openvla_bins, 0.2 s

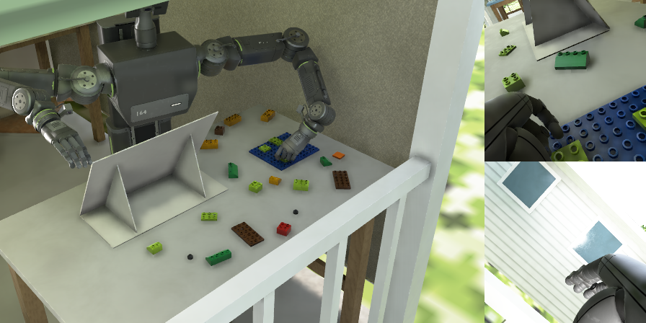R -389 4 1378, 35 92 17, 60 -8 -80, 81, tips 13 -10 103, 18 89 104, 3 90 105, -11 90 102, -24 88 86. L 143 -16 1961, -22 61 76, 73 -42 54, 23, tips 14 -14 91, 15 -62 90, 5 -37 56, -8 -36 48, -19 -35 44. Base. Camera 1077, 0 -84 -55

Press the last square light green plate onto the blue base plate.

128 128 128 128 128 128 255 128 128 128 128 128 128 128 128 128 128 128 128 128 128 128 128 127 128 124 127 131 55 128 123 128 128 132 129 128 129 132 128 129 133 128 129 131 128 128 128
